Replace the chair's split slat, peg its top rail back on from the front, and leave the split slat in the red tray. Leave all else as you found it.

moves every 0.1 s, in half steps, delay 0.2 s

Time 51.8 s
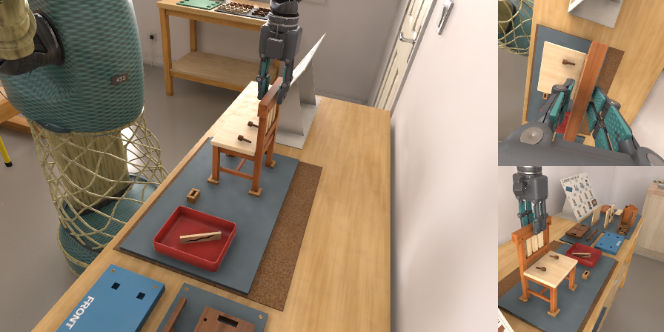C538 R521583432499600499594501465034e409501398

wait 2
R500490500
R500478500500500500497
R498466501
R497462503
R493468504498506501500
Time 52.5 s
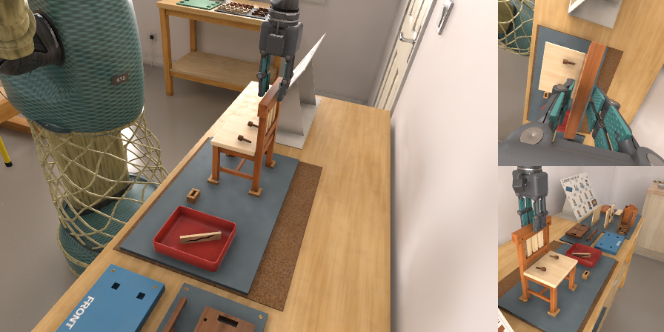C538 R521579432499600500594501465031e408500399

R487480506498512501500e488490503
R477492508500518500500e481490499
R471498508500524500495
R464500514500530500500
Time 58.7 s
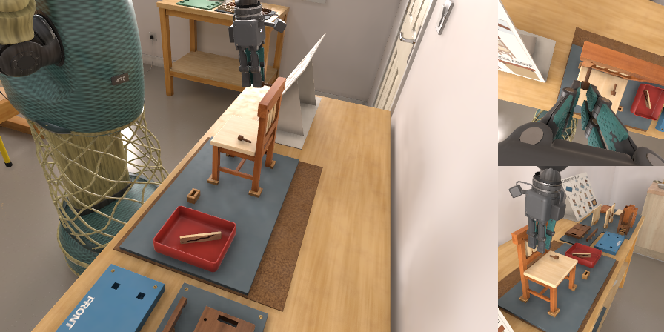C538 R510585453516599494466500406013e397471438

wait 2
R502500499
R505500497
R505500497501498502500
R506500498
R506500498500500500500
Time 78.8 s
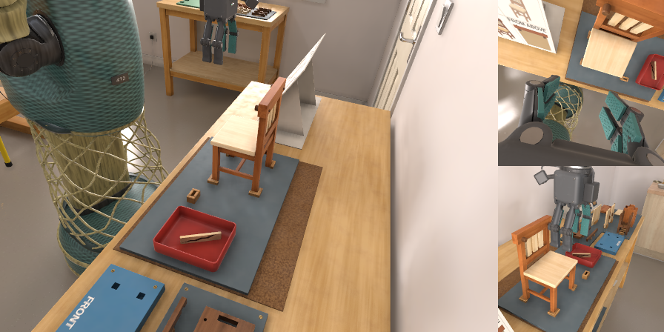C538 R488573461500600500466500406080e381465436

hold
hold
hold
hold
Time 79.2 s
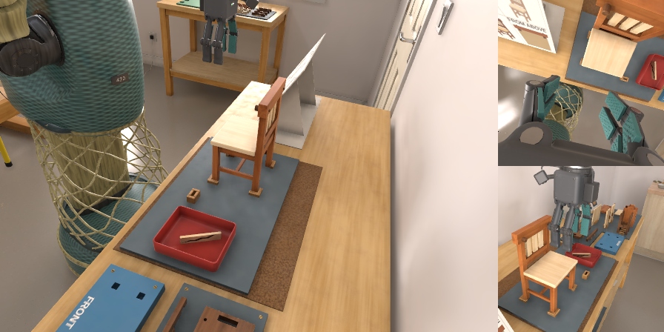C538 R488573461500600500466500406080e381465436

done
